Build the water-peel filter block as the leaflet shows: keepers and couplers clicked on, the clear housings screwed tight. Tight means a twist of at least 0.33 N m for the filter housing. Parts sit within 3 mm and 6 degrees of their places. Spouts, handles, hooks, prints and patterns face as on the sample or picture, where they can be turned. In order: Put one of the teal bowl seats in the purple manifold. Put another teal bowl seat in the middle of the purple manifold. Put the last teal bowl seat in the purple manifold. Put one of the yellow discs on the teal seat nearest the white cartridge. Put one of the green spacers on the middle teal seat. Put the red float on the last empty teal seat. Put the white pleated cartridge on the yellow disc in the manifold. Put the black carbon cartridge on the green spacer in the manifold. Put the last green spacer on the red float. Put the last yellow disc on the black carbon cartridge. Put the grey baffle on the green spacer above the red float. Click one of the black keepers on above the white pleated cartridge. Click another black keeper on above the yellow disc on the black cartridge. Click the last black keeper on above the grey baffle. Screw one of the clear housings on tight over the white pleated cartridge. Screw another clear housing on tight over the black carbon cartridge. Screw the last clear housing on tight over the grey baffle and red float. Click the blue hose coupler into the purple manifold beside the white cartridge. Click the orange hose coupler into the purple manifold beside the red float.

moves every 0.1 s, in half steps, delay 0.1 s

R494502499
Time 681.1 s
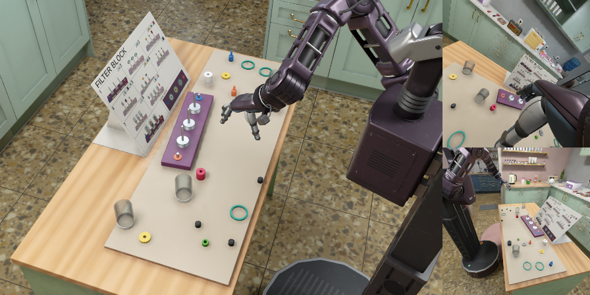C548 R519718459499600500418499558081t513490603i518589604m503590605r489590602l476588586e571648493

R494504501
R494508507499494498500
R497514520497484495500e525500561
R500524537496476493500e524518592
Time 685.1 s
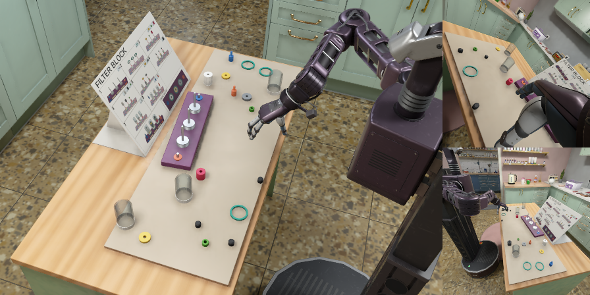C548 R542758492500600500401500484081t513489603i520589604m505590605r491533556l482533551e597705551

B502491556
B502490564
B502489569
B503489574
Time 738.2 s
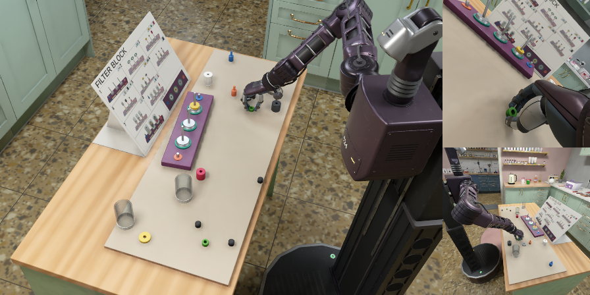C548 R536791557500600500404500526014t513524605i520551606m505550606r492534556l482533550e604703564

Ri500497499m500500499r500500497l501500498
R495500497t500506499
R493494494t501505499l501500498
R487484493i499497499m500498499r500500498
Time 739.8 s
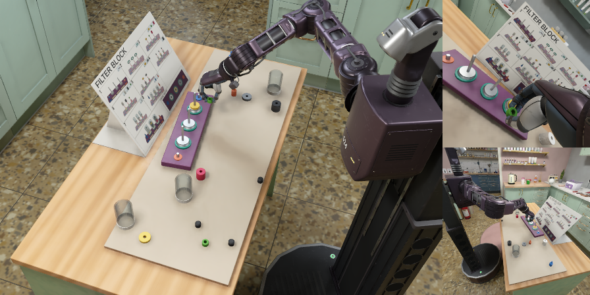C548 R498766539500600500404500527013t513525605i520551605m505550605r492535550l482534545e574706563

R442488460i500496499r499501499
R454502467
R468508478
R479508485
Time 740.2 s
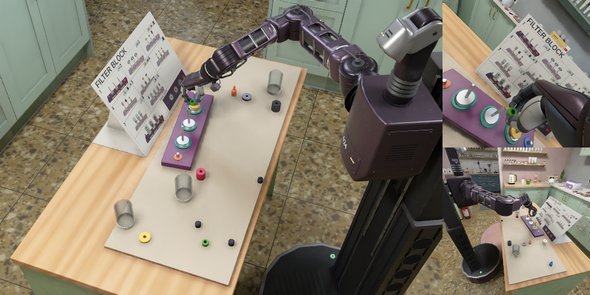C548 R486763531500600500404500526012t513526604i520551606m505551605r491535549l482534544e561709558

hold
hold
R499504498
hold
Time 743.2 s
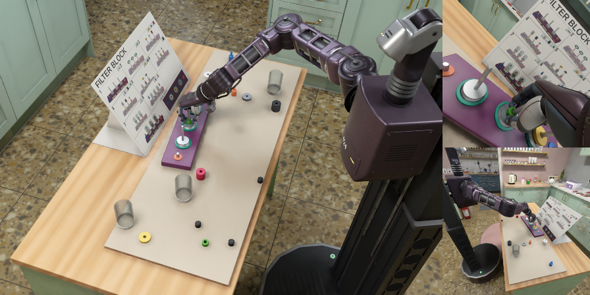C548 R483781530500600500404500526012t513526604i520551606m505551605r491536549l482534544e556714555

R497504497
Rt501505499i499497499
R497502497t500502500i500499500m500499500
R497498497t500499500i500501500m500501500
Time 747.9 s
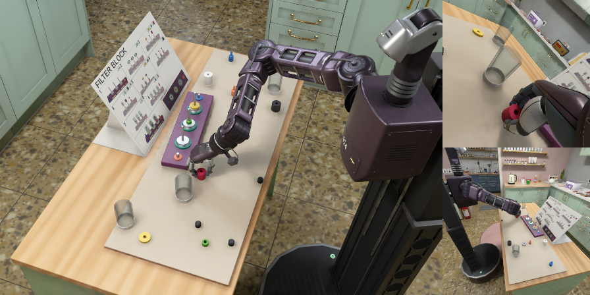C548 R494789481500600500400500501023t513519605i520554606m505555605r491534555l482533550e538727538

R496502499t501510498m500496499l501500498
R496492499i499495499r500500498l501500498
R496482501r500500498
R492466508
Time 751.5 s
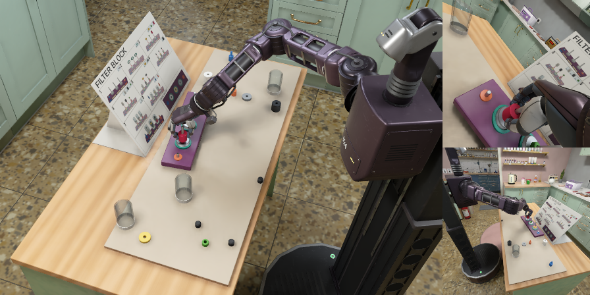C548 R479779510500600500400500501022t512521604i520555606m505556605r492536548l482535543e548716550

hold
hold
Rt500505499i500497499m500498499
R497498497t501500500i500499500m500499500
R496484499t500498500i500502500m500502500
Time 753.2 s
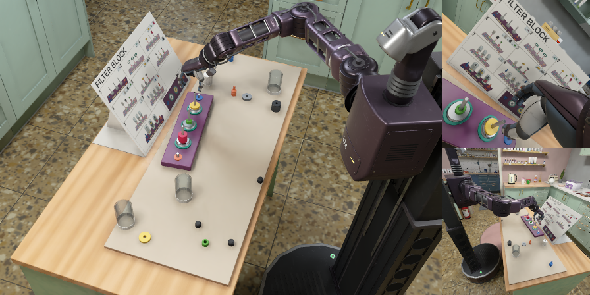C548 R486763553500600499407500536043t512511604i520567606m505567606r492533555l482533549e568707561

R528538601502526500500
R529540597500524500500
R530540591500522500500
R528534576502520500500
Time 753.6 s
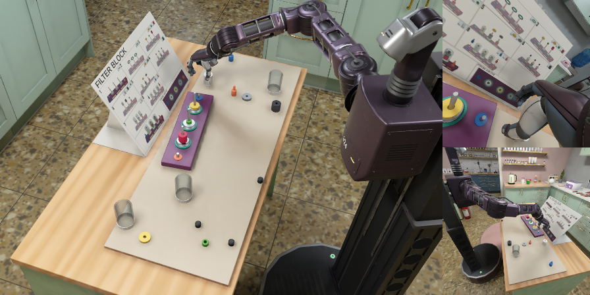C548 R492771576500600499415500553043t512511604i520567606m505567606r492533555l482533550e574707563

R525528559502516499500
R518520537500512498500
R510512519
R503508505500504500500
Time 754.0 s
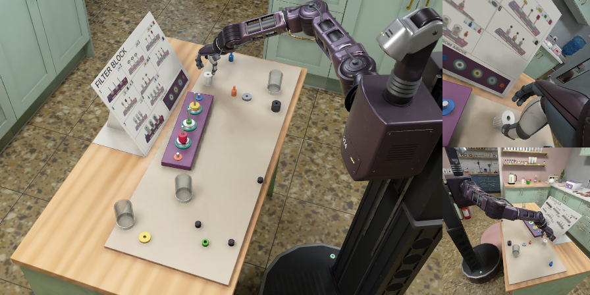C548 R497776590500600500423500563043t512511604i520567606m505567606r492533555l482533550e575707563

hold
R499504494
hold
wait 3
R500502490
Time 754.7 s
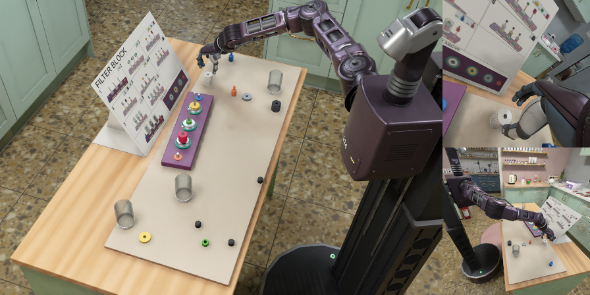C548 R498777592500600500424500565043t512511604i520567606m505567606r492533555l482533550e575707563

hold
hold
hold
R500514492
R500522492
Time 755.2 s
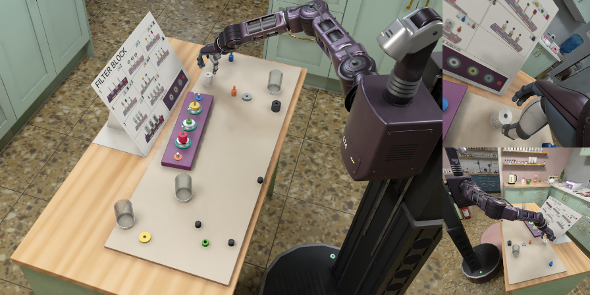C548 R498777592500600500424500565043t512511604i520567606m505567606r492533555l482533550e575707563

R500528492
R500530492
R500532492500498498500
R499530494
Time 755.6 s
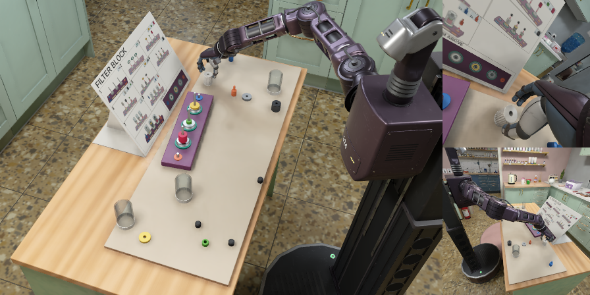C548 R498782591500600500424500565043t512511604i520567606m505567606r492533555l482533550e574708563

R499524494
R500516492
R500508492
hold
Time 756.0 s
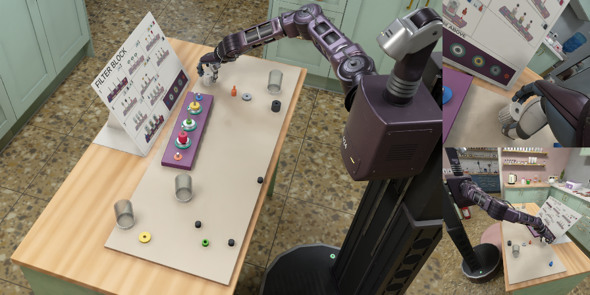C548 R498786591500600500423500564043t512511604i520567606m505567606r492533555l482533550e572710562

hold
Rt500505500i500494500m500495500
hold
Rt500505500i500494500m500494500
Rt500504500i500493500m500494500
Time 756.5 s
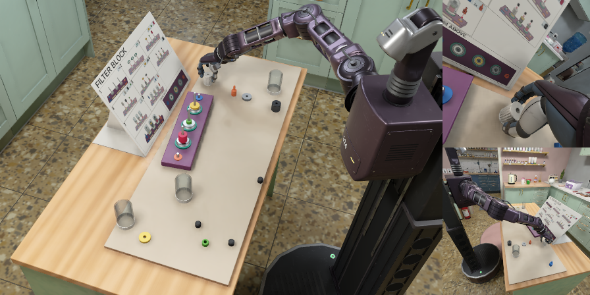C548 R498786591500600500423500564035t512515604i520562606m505563606r492533555l482533550e572710562

Rt500504500i500493500m500494500
Rt500504500i500493500m500494500
Rt500499500m500497500
Rt501505499i499497499m500498499
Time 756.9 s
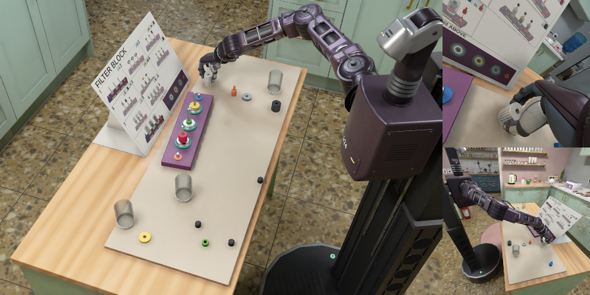C548 R498786591500600500423500564027t512517605i520556606m505557606r492533555l482533550e572710562

Rt501511498i499496498m500497498r500500498l500500498
Rl501500498
R498498491t501511498i499495499m500496499r500500497
R499488487i499494499m500495499l501500498
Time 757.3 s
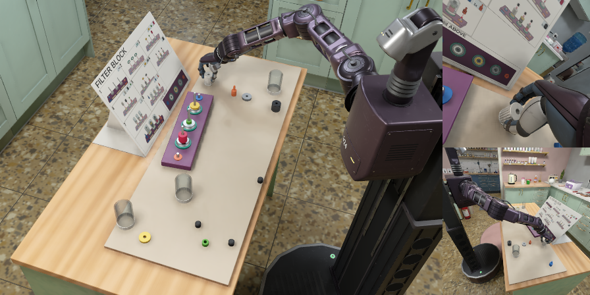C548 R498786591500600500423500564026t513518604i520556605m506557605r492533554l482533548e572710562

R495472476500494500500r500500498
R488458462500490500500r500500498l500500498
R482450443500484500500
R477444423499478498500r500500498l500500498
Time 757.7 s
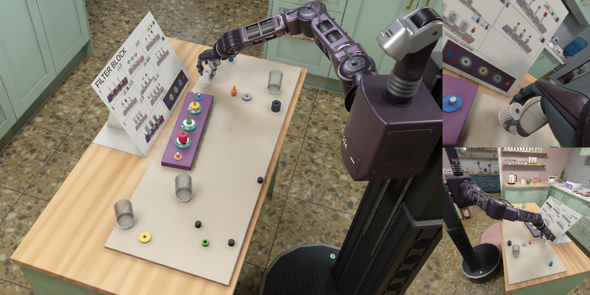C548 R497778587500600500420499560026t513518604i520555606m506557606r492533551l482533546e574708563

R474440410499476498500
R473438405500474500500r500500498l500500498
R476442406500472500500
R478446409499474498500
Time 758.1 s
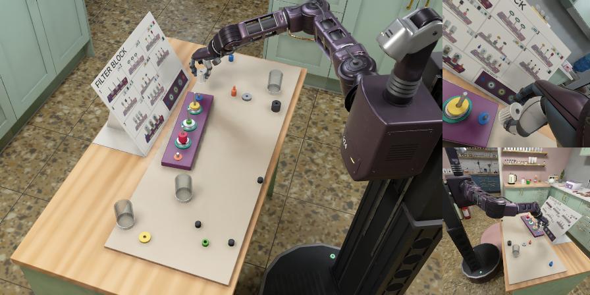C548 R491765568499600501411499545026t513518604i520555606m506557606r492533549l482533544e575706563

R480464417499476498500r500501499l500501499
R483486430498480500500
R488502446500484500500
R492508463500490500500
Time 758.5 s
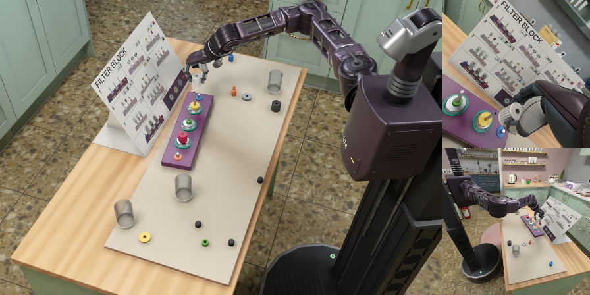C548 R488758553500600500404500530026t513518604i520555606m506557606r492534548l482534543e572706563

R495510478499494498500t500510498r499501499l500501500
R496508489
R497506495500500500500
hold
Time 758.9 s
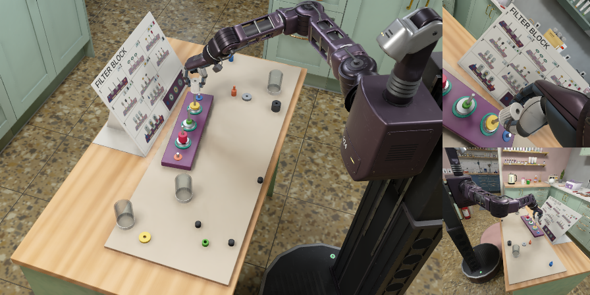C548 R488759549500600500403500526026t512518604i520555606m506557606r491535547l482535543e570707562

R499502498
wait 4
R497504497
hold
hold
hold
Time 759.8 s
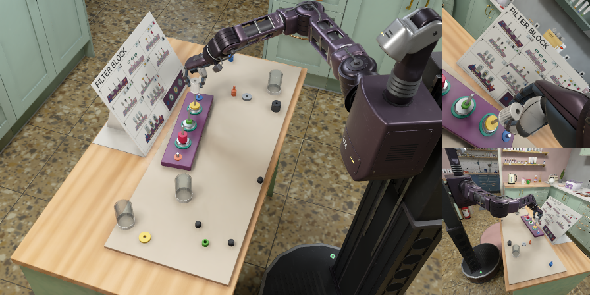C548 R487759549500600500403500526026t512518604i520555606m506557606r491535547l482535543e570707562

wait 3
R497510497
R495518497
R495524497t502510499m499495498r500501499
R497526497
R499536496
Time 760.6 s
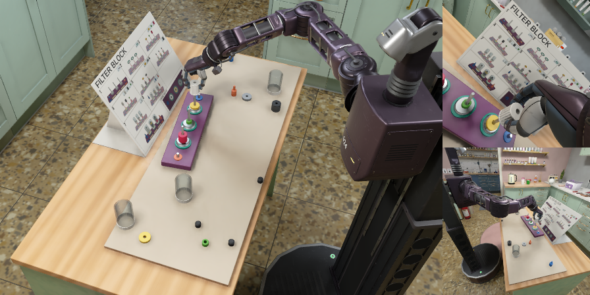C548 R487762549500600500403500526026t512518604i520555606m506557606r491535547l482535543e570707562

R499546496
R497548495
R497546497
R499534498
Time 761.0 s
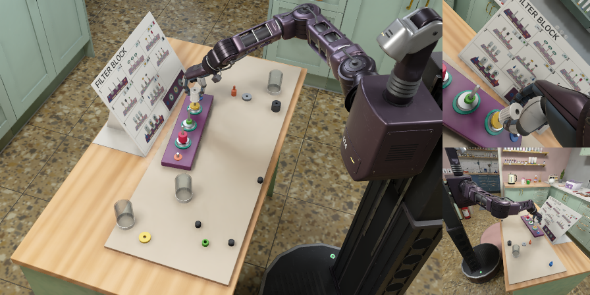C548 R487770549500600500403500526026t513518605i520555606m505556605r491536547l482535543e569709561

R499522496
Rt500510498i500495499
hold
hold
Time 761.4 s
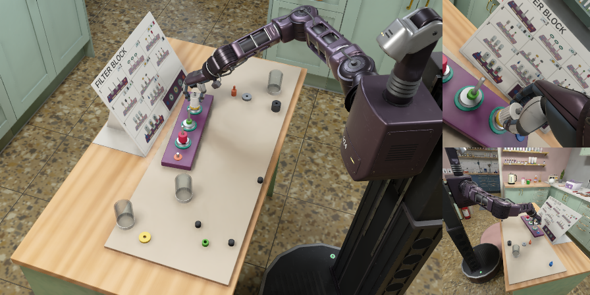C548 R487775549500600500403500526026t513518605i520555606m505556605r491536547l482535543e568710561

Rt500505499i499497499m500498499
R497500497t501500500i499500500m500499500
R497486497t500498500i500502500m500502500
R501470496t500496500i500504500m500504500
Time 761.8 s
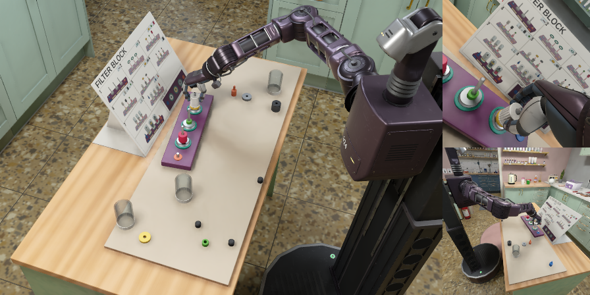C548 R487774549500600500403500526027t513517605i520556606m505557605r491536547l482535543e568710561

R509458496t500491500i500513500m500511500r500500501l500500501
R519454498500502498500t500493500i500511500m500509500r500498505l500498504
R534464502t500497500r500499504l500499503
R552480504500504498500t500501499i500501499l501498504
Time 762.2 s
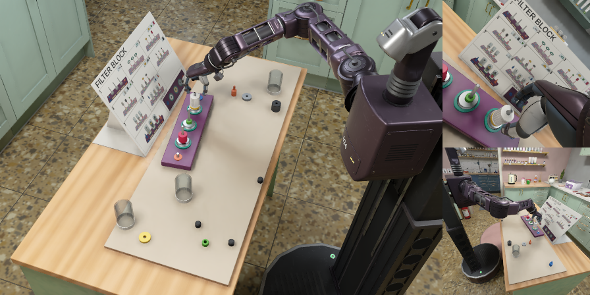C548 R489766550500600500404500527043t513510605i520566606m505566606r492535548l482535544e571708562

R573498505500506498500r500500502l501499503
R587512506500506500500e604464514
R597526508498506500500r500500502e609468507
R601534509499506498500t499501500r500500502l500500502e611466499
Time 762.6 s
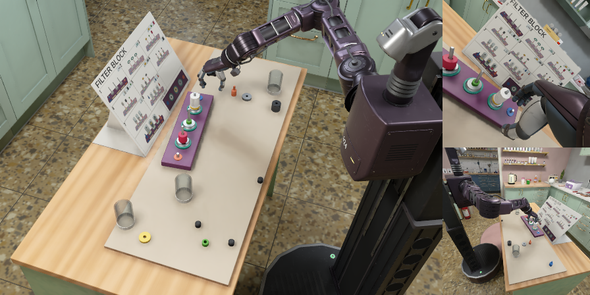C548 R504764552500600501405499530044t513511604i520567605m505567605r492534552l482533548e584702565

R601536509499506498500
R597534508500506498500r500500502l500500501
R597534506500508498500
R599536506499508498500e600476476
